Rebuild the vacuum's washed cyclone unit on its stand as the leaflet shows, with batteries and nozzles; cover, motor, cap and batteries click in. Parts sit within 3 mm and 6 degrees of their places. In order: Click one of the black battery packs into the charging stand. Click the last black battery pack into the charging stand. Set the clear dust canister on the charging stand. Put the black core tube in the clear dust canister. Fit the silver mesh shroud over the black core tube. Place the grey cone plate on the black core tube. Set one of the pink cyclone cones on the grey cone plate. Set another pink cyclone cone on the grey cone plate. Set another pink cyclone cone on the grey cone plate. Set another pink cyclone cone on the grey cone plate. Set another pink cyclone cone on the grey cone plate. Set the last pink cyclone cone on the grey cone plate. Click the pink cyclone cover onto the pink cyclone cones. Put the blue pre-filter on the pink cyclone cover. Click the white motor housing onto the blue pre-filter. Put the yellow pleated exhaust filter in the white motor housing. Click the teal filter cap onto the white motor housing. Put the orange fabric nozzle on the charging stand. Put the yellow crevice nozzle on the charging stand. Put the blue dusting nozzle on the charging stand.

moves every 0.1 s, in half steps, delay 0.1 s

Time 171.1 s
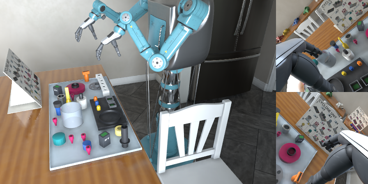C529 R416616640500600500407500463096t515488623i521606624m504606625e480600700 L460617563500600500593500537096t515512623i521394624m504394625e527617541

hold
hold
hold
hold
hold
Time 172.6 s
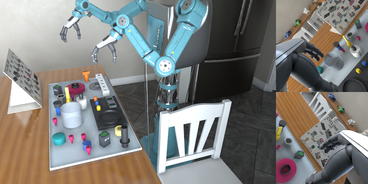C529 R393609620501600500424501435072t515505625i521590626m504592625e459592678 L459613533500600500600500503071t515495625i521410626m504408625e533610508

R431478437499464503500t500512500i500493501m500495500 L501490414500538500500i500499500m500501500
R433478436498466501500t499492499i500505499m500501500 L502490416500538500500i500495499
R439480442498472501500 L501490418500540500500
R449484451501480502500t500492499 L501488418502540499500
R460488464501486502500 L502488416500538500500
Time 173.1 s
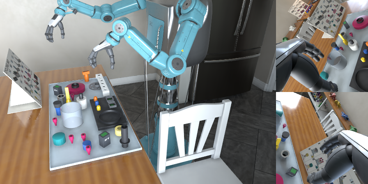C529 R377604605501600500445501416072t515504625i521591625m504591625e448576656 L459610511500600500595500467073t515497624i521409625m504409625e539602494

R471492475499492503500 L503490413500538500500
R484496487 L501488408500538500500
L500488406500536500500
L501488414498530501500
R500500500500500500500 L502490426498524501500
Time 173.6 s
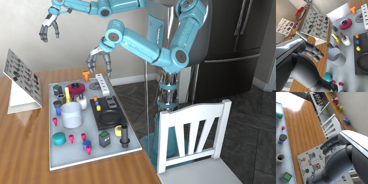C529 R373603601500600500448500414074t515503624i521591625m504591625e447569650 L460607487500600501579500439073t515497624i521409625m504409625e537590486

L502492444498516501500
R500500500 L499496460499510498500
L498498479
hold
hold
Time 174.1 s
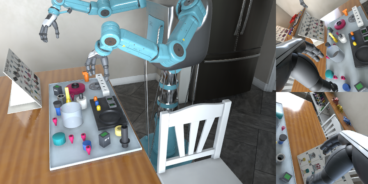C529 R373603601500600500448500414074t515503624i521591625m504591625e447569650 L460605478500600501573500432073t515497624i521409625m504409625e534585485

hold
hold
Le511490489
Le522478479
Le524468474
Le525466475
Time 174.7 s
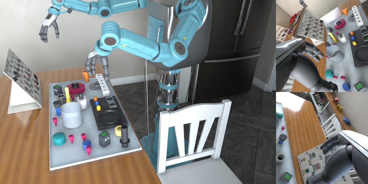C529 R373603601500600500448500414074t515503624i521591625m504591625e447569650 L460606478501600500573499432073t515497624i521409625m504409625e537581481

L499500498501500502500e523462476
Le520464479
Le517464483
Le513462484
Le512462487
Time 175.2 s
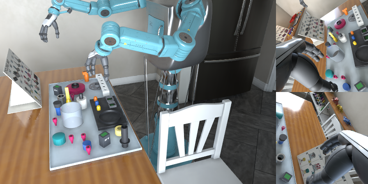C529 R373603601500600500448500414074t515503624i521591625m504591625e447569650 L459606478500600500573500432073t515497624i521409625m504409625e542571476

Le511466489
Le509464490
L502500499e507466491
Le507478495
hold
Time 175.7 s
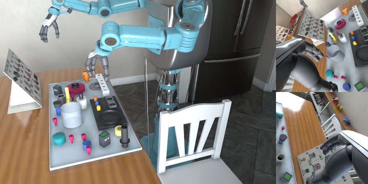C529 R373603601500600500448500414074t515503624i521591625m504591625e447569650 L460606478500600500574500432073t515497624i521409625m504409625e544562474

hold
hold
R500502500
R500506500 L500506500e498514501
R500514500e499518498 L500516500e496528501
R500526500e499530496 L498526501e496540501
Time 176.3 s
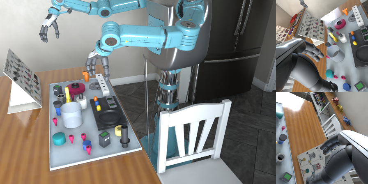C529 R373604601500600500448500414074t515503624i521591625m504591625e447571650 L460607478500600500574500432073t515497624i521409625m504409625e544565474

R499534498e497540499 L498532501e496546501
R500542500e496548501 L500540500e497554499
R500548500e496552501 L500548500e497556499
R500544500e496550501 L500544500e497550499
R500538500e496546501 L500538500e497546497
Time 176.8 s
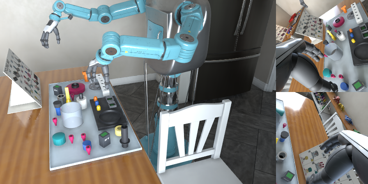C529 R373613601500600500448500414074t515503624i521591625m504591625e447581650 L460616478500600500573500432073t515497624i521409625m504409625e544576474

R498534501502500499500e494542502 L500534500e499542496
R500540500e494548502 L500540500499500498500e497548497
R500544500e494554502 L499542498e497550497
R500546500e495556504 L500544500e499550496
R500540500e493552505 L500540500e500548496
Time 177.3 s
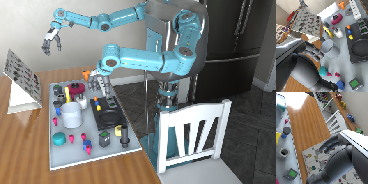C529 R373625601500600501448501414074t515503624i521591625m504591625e445597651 L459628478501600500574499432073t515497624i521409625m504409625e543591473

R500540500e494552502 L500542500e500550496
R500540500e494552502 L500540500e499548496
R499542498e494552502 L500540500e499546496
R500540500e493550503 L500540500e498546494
R500540500e493552505 L500540500e498546494
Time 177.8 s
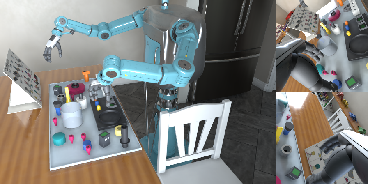C529 R373636601500600501449501414074t515503624i521591625m504591625e444611652 L459639478501600500574499432073t515497624i521409625m504409625e543604472

R500542500e493554505 L500542500e498548494
R500542500e493554503 L500542500e498548494
R498540501e493552503 L500540500e500548494
R500542500e491552504 L500542500e500548494
R500544500e493554505 L500544500e498548494
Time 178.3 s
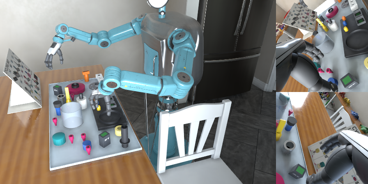C529 R373646601500600501448501414074t515503624i521591625m504591625e442622653 L459648478501600500573499432073t515497624i521409625m504409625e543614471

R500542500e493552503 L500542500e498546494
R500540500e493550503 L500540500e498546494
R500536500e491550504 L500538500e498544494
R500540500e491552505 L500540500e500546494
R500542500e491552505 L500540500e500548494
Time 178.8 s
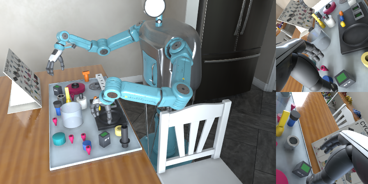C529 R373657601500600501448501414074t515503624i521591625m504591625e440636654 L459659478501600500574499432073t515497624i521409625m504409625e543627469

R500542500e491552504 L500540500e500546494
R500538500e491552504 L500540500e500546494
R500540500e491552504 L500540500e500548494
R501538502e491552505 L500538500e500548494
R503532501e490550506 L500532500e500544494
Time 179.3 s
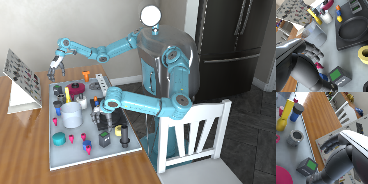C529 R373668601500600501448501414074t515503624i521591625m504591625e438650655 L459670478501600500574499432073t515497624i521409625m504409625e543639468

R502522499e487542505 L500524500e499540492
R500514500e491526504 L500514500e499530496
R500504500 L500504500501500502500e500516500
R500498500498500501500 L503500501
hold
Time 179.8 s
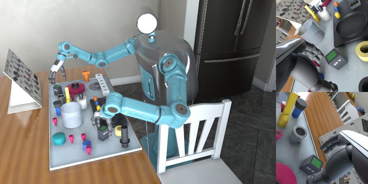C529 R373672601500600500448500414074t515503624i521591625m504591625e435659656 L460675478500600500574500432073t515497624i521409625m504409625e543648466

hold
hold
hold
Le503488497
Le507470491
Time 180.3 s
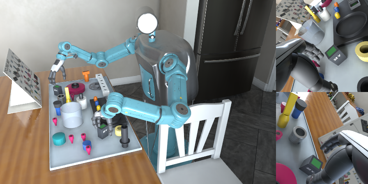C529 R373673601500600500448500414074t515503624i521591625m504591625e436659656 L460675478500600500574500432073t515497624i521409625m504409625e543648466

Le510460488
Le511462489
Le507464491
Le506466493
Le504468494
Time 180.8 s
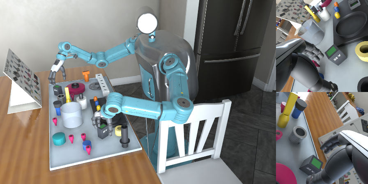C529 R373673601500600500448500414074t515503624i521591625m504591625e436659656 L460675478500600500574500432073t515497624i521409625m504409625e545637464

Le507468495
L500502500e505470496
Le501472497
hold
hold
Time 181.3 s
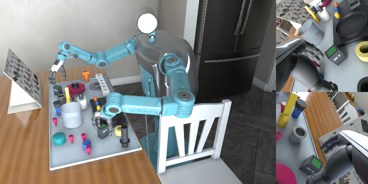C529 R373673601500600500448500414074t515503624i521591625m504591625e436659656 L460676478500600500574500432073t515497624i521409625m504409625e546631463

hold
hold
L500500504
R490506497500498500500 L495500521
R483512494500496500500 L491500538500498500500
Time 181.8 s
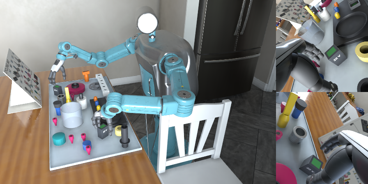C529 R373673601500600500449500414074t515503624i521591625m504591625e436659656 L460675479500600500574500432073t515497624i521409625m504409625e546630463

R480516493 L486502553500496500500e489496500
R483514494501496502500 L484502560500496500500
R490508495 L486500553500496500500
L491500538
L495500519
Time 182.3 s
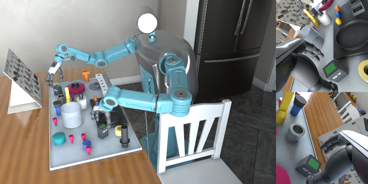C529 R369676600500600500451500413074t515503624i521591625m504591625e434657654 L456676492500600500576500435073t515497624i521409625m504409625e543630463

L498500507
hold
hold
L500520500t500497500i500503500m500503500
L500538500t500491500i500509500m500508500
L502540499t500488500i500513500m500512500
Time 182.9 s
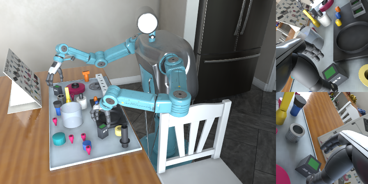C529 R369676600499600500451500413074t515503624i521591625m504591625e435657654 L456677493500600500576500435072t515497624i521409625m504409625e542631463

L501532497t500488500i500512500m500512500
L499522498t500489500i500512500m500512500
L500512500t500490500i500512500m500512500
L500504500t500491500i500507500m500507500
L500502500t500492500i500505500m500505500
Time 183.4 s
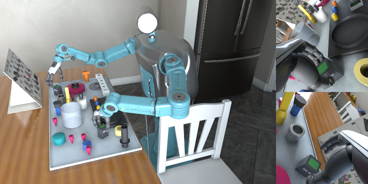C529 R369676600499600500451500413074t515503624i521591625m504591625e435657654 L456685493500600500576500435035t515479624i521429625m504429625e542633463

Lt500497500i500501500m500503500
Lt501486496i500511497m500506498
Lt503470489i499522493m500511496
L500498500t504462483i499527490m500514494
L500484500t503465485i499524491m500513495
L500466504t503465486i499525491m501514495
L499450520500496500500t503468488i498524492
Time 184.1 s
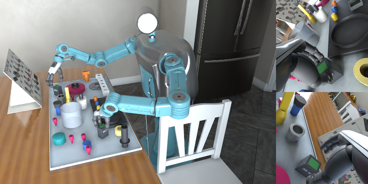C529 R369676599499600500451500413074t515503624i521591625m504591625e435657654 L456684493500600500576500435028t516474624i522432625m504432625e542633463

L501442540500490500500t503471490i498521493m501512496
L499454571500482500500t502476492i499517495m500510497e491482499
L500472594500472500500t502482495i500513496m500507498e479486502
L501484603500468500500t501487497i500510498m500506499e468492501
L501488598500464500500t501489498i500508498m500505499
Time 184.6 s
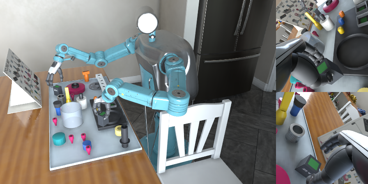C529 R369676600499600500451500413074t515503624i521591625m504591625e435657654 L456672510500600499585499448028t515476624i521432625m504432625e538629463

L501490592502462499500
L500490588502462499500t501487497i500509498m500505498
L501490585502464499500t501485497
L500490584501464502500t501483496i499510497m500506498
L500492584501462502500t502481495i499511496
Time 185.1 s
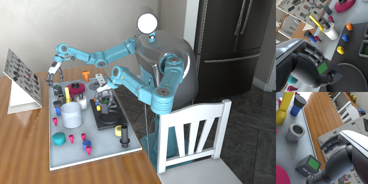C529 R369676599499600500451500413074t515503624i521591625m504591625e434657654 L456670531501600500597499475029t515477624i521433625m504432626e523629467

L500494584500462500500i499511497e393494561
L501498587500464500500e390494577
L500502590500464500500t502479494i500513496m500507497e391498591
L501510592502466499500i500514496e400502603
L500516590502470499500e415482608
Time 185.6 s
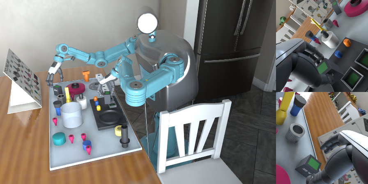C529 R369676600500600500451500413074t515503624i521591625m504591625e434657654 L456670557500600500599500512029t516476624i521433625m504432626e489629490

L500516579500476500500e434462596
L502514566500482500500e454454582
L502512549500488500500e470458567
L501508536500492500500t501478494i499514496m501508497e481466550
L501504519e490480525
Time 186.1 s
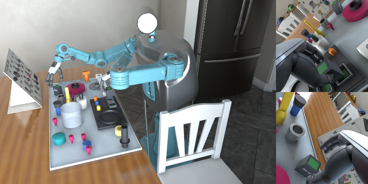C529 R369676600499600500451500413074t515503624i521591625m504591625e434657654 L456674574500600500596500529028t516476624i521433625m504432625e478620510

Le498492507
hold
hold
L500502500501500502500
L497504499499498503500
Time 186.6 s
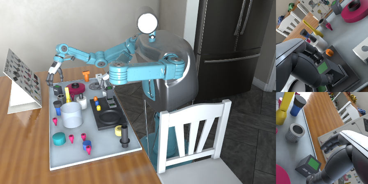C529 R369676600499600500451500413074t515503624i521591625m504591625e434657654 L456675576501600500595499530028t515476624i521433625m504432625e477619511

L497510499
L500516500
L500518500
L500516500
L500518500
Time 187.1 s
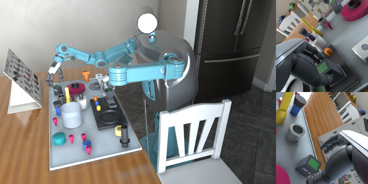C529 R369676600499600500451500413074t515503624i521591625m504591625e435657654 L456678576499600499595501531028t515476624i521433625m504432625e477621511

L500522500
L501522497
L501524497t502477494i499514496
L501518497t502476493i499515496
Li499516495
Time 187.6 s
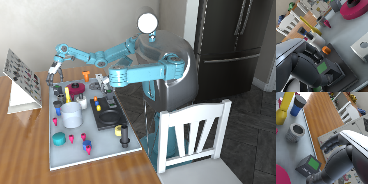C529 R369676599499600500451500413074t515503624i521591625m504591625e435657654 L455681576499600500595501531028t515476624i521433625m504433625e477623511

L502508499t502475492i500516495m500509497
L502500499
L500496500t503474492i500517495
L500492500
L500492500t502475492
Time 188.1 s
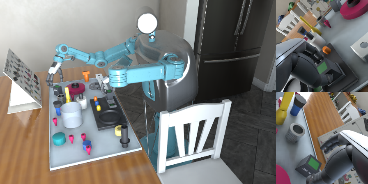C529 R369676599500600500451500413074t515503624i521591625m504591625e434657654 L456680576500600499595501531028t515476624i521433625m504432625e477622511

Lt502477493i499515495m500508497
Lt501479494i499514496
Lt501481495i499513496m500507498
R500500500 Lt501482496i499512497
Lt501490499i499501499m500503499
Lt501513503i500475499m500489500
Lt502540496i501452491m500459494
Lt501553485i500444483m500443485
Lt499545483i500461484m500454486
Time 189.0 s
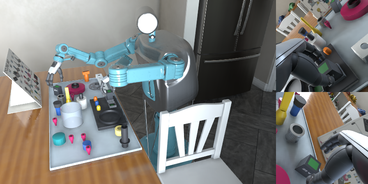C529 R369676599499600500451500413074t515503624i521591625m504591625e434657653 L456679576499600499595501531079t517499626i521400623m504409624e477622511

Lt498526485
Lt499512491i500492495m500490494
Lt500505495m500494496
Li500498498
R500506500t500505500i500495500m500496500 L497500497t500498501i500502501m500501500
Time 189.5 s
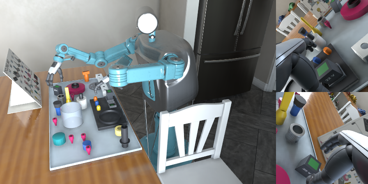C529 R369676599499600500451500413074t515503624i521591625m504591625e434657653 L456679576499600499595501531096t515535608i521371608m504371610e477622511

R500522500t500511500i500489500m500491500 L485492482500502500500t500493505i500506504m500504502
R499536498t500513500i500487500m500488500 L472482466500504500500t500497502i500503502m500503502e517478461
R499538498t500512500i500487500m500488500 L456474448500508500500t500493505i500505503m500502502
R499530498t500510500i500488500m500488500 L443470436500512500500t500503498i500499500m500499500
R499520498t500509500i500488500m500488500 L435472426500514500500t500499501i500502501m500501500
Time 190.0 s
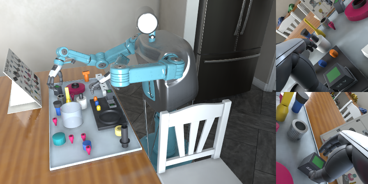C529 R369682599500600500451500413049t515515624i521578625m504580625e436660654 L450676569500600499596501528096t516531610i521375610m504373611e480618504

R500512500t500509500i500496500m500495500 L431476421500516500500t499503498i500498499m501500500
Rt500502500i500496500m500495500 L430480418500518500500e547490439
Rm500499500 L430484418502518499500m500499500e541492452
Rt501518495i499486496m500493497 L430486418500518500500
Rt503535487i499476491m500488495 L430488418500518500500
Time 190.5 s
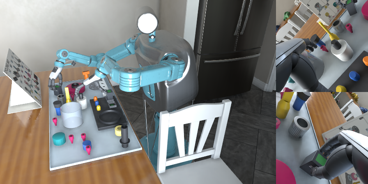C529 R369685599499600500451500413032t515522625i521569625m504569626e436661654 L432670549500600500599500513096t515533610i521374610m505373611e492616487

Rt505542481i499472488m500485494 L431488421500518500500
R500494500t505540482i499473489m501487495 L438488427501514502500
R500480500i499472489m501485495 L446490437501510502500
R501458497500502500500t504537484i500473490m501486495 L456492448501508502500e500498500
R512440493t503533487i503476491m500488496 L467494464500506500500
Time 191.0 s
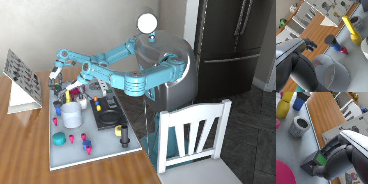C529 R369683599500600500451500413027t516525624i518567625m504567624e436661654 L415667529501600500600499499096t515533610i521374610m504373611e497618482

R531430486500504500500t500526491i503480494m500491497 L477494474
R559440475500510500500t499519495i499485496m500493498
R581452465499514498500t499513497i499489498m500495499 L499500496499500503500
R591464458499516498500t500510498i499492498m500496499
R593466458499520498500t501507499i500495499m500497500
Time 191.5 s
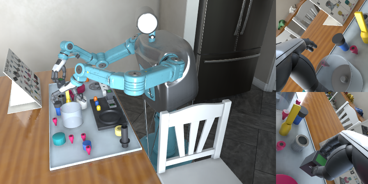C529 R382667593500600500444500417029t514523624i521567626m504568625e437662653 L410666523500600500600500496096t515533610i521374610m504373611e496617483

R595468457502522499500m500497499 L500500500
R595468457502524499500t501513498i500493498e500502478
R594468455499526498500t502517496i500490497m500495498e489482489
R593468458499526498500e479464491
R593470458499526498500t502518496i499488497m500493498e476454481
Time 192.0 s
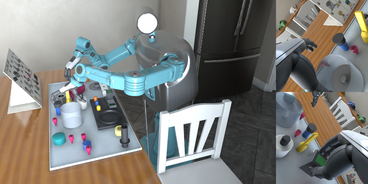C529 R407659582499600500427500431029t515523625i521566625m504567626e436660649 L410666523500600500600500497096t515533610i521374610m504373611e496617483

R595476457499526498500e476448471
R596490454499526498500e476438466
R596502454499526498500t501516496i500489497m500494498e474420467
R597510456499526498500t501515496i500490497m500495498e476404460
R597512458499524498500t501514497i500491498m500495499e485400444
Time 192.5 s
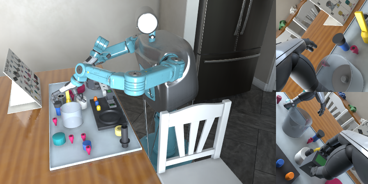C529 R433657571499600500413499451029t515523625i521566626m504567626e429642640 L410666523500600500600500497096t515533610i521374610m504373611e496617483

R595512457499522498500t501513498e499406425
R593516458499520498500t501514497e511416418
R584528463499516498500t501513497e521434421
R569542469499512498500t501511498i500493498m500496499e524450433
R544552481499508498500t500509498i500494498m500497498e520464456
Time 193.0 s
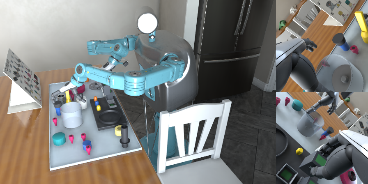C529 R455662561499600500406499466030t515522625i521566626m504567626e431624624 L410666523500600500600500497096t515533610i521374610m504373611e496617483

R522552490t500508499i500495499m500497499e511474479
R507544497e507478491
R502532499t501511498i500493498e503482497
R500514500e502490499
R500502500t501510498i500494498e502496499
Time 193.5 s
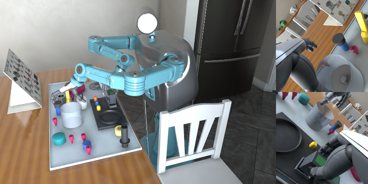C529 R461674558500600500405500469030t515522625i521566626m504567626e434617617 L410666523500600500600500497096t515533610i521374610m504373611e496617483

Rt501509498
Rt501510498
R500498500503500501500t501512497i499493498
R499500498505502502500t501514497i499492498m501495498e506488489
R499504498508504503500t501515497i499490498e511482483
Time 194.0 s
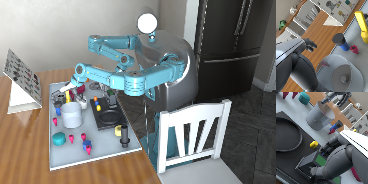C529 R461675558500600501405500469030t515522624i521567625m504567626e435616616 L410666523500600500600500497096t515533610i521374610m504373611e496617483

R499510498t501516496i500489497e508484488
R500514500t501517496m500494498e506488493
R500516500t501515497i500490497
R500516500m500495498
R500518500
